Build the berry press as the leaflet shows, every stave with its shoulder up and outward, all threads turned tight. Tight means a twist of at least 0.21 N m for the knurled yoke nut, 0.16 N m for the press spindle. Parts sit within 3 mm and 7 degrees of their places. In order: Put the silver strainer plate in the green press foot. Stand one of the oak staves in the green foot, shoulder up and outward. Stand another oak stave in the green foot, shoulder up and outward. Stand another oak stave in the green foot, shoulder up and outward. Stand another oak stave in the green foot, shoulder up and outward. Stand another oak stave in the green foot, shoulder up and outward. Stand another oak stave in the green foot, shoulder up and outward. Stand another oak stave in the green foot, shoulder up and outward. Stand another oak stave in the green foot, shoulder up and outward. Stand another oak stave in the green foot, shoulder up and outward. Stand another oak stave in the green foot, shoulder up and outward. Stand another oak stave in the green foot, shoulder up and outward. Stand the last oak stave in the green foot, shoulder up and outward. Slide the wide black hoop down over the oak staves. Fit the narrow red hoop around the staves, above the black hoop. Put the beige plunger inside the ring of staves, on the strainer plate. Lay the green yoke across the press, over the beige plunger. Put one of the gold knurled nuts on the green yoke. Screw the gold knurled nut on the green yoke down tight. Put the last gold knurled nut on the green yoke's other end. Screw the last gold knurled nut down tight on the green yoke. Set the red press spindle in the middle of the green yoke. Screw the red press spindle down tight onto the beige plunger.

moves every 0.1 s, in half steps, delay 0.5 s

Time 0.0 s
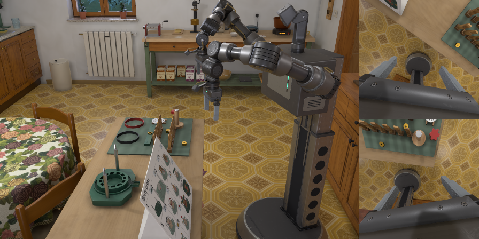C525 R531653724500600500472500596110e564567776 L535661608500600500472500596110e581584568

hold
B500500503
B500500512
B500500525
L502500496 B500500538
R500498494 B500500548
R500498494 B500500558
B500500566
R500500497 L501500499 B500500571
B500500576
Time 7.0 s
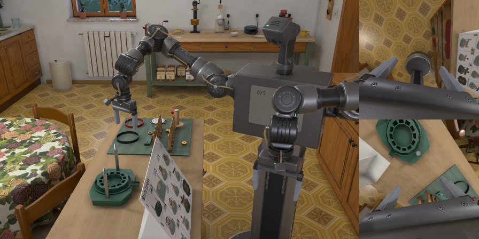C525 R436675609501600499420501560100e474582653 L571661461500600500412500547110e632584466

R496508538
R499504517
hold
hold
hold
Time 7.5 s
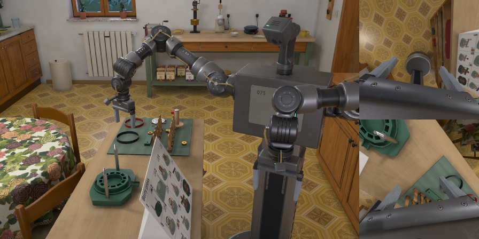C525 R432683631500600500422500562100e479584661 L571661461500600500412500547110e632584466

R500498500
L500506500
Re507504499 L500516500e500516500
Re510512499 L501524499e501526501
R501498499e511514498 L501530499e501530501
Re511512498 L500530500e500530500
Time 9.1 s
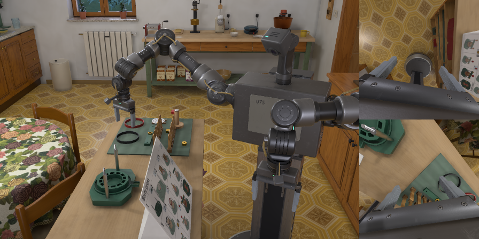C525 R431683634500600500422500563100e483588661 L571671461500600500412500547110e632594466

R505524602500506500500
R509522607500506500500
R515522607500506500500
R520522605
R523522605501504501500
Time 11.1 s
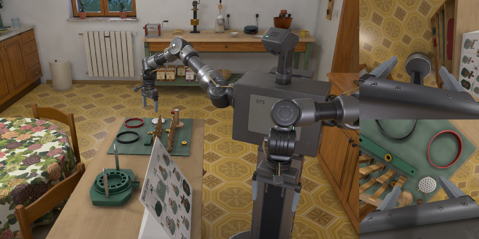C525 R456702724500600499434500575100e503604686 L571671461500600500412500547110e632594466

R503556503
R500536500
R500522500
R500510500
R501506499
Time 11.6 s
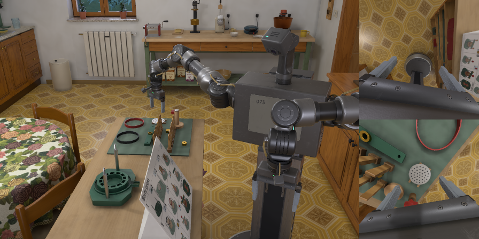C525 R464713737500600499436500577100e504617691 L572671461500600500412500547110e632594466

hold
R500500500
hold
hold
hold
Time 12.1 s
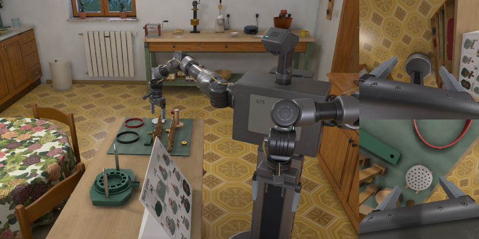C525 R464721738500600500436500577100e503621692 L571671461500600500412500547110e632594466

R500506500
R499514499
R499526499
R500532500
R500528500
R500520500
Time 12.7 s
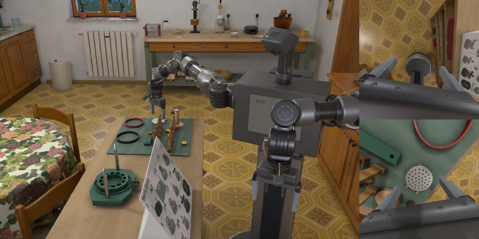C525 R464721738500600500436500577100e503622692 L571671461500600500412500547110e632594466

R500510500
hold
hold
R500498500501502499460
R500500500500502500460
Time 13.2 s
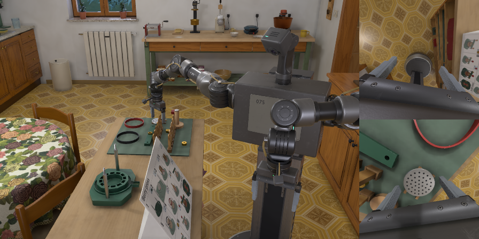C525 R464728738500600500436500577100e502627692 L571671461500600500412500547110e632594466

R500500500500500500460
R501500501500500500460
R500498500500500500490
R500498500500500500490
R500498500500500500490
R500486500
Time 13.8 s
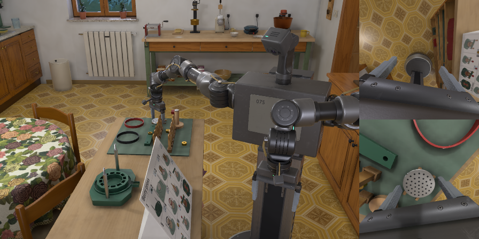C525 R464729737500600500436500577081e502628692 L571671461500600500412500547110e632594466

R501470499
R501444489
R497422476
R490414455
R484418431
R480432414e519428486
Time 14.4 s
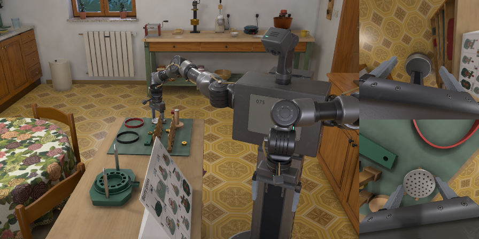C525 R464728738500600500436500577080e502627692 L571671461500600500412500547110e632594466

R479446404e516442485
R477464398e509456486
R474476392e501466486
R473482391499498499500e495476486
R474484389e488480484
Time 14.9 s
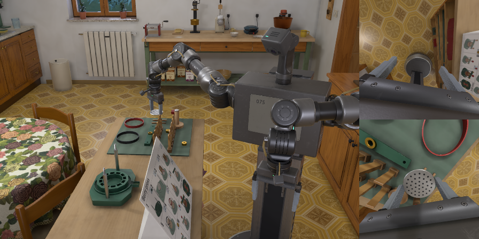C525 R461707726500600501436499577080e507605689 L571671461500600500412500547110e632594466

R474484389
R474484392
R474484389
R476484391
R476484391
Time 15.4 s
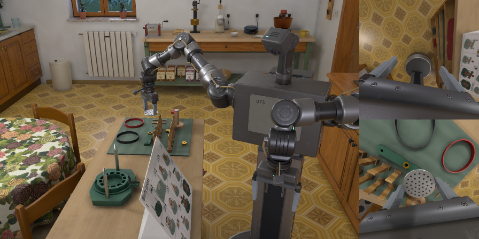C525 R455699702500600501436500577080e508597686 L571671461500600500412500547110e632594466

R474484392
R474484392
R474484392499498501500
R475484394
R477484392
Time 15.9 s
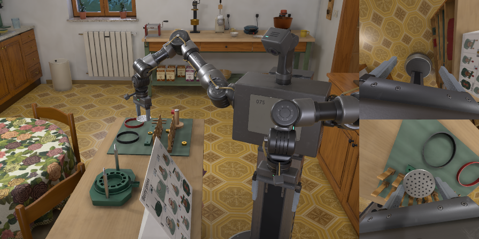C525 R448694669500600501436500576080e499593679 L571671461500600500412500547110e632594466

R476484391
R476484391
R474486392
R474486392e445504429
R474488389e447498419
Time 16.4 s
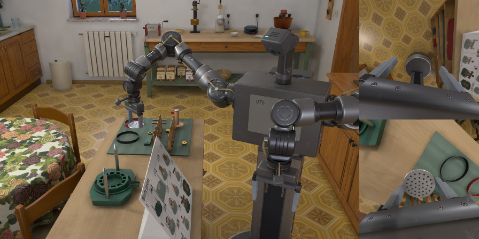C525 R441690641500600500435500576080e487594670 L571671461500600500412500547110e632594466

R474488389e450506419
R474492389e451510415
R474496392e460498407
R473498391e471484398
R474498392499498501500
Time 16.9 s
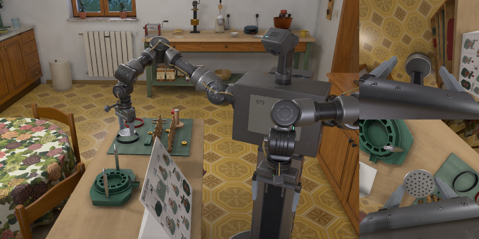C525 R434686612500600501435500576080e471596652 L571671461500600500412500547110e632594466

R479502404
R483512424
R488542450
R490574471
R495596488
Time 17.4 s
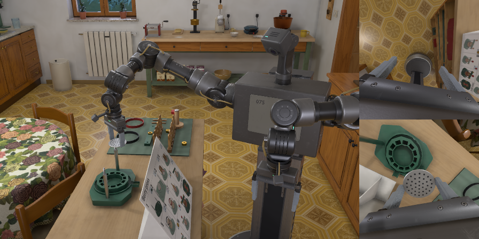C525 R427685583500600501435500576080e462595626 L571671461500600500412500547110e632594466

R497598497
R499582499
R500560500
R501540501
R501524501
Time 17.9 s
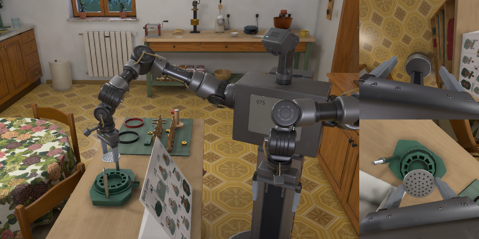C525 R424697568500600501435500576080e457601612 L572671461500600500412500547110e632594466

R500512500
hold
hold
hold
hold
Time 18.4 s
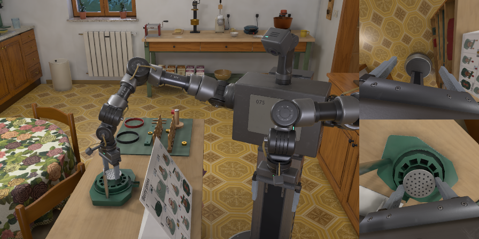C525 R423715567500600500434500576080e454610609 L571671461500600500412500547110e632594466

hold
R500506497
R502512496
R502516496
R501514499
R500508500
R501502501500500500511
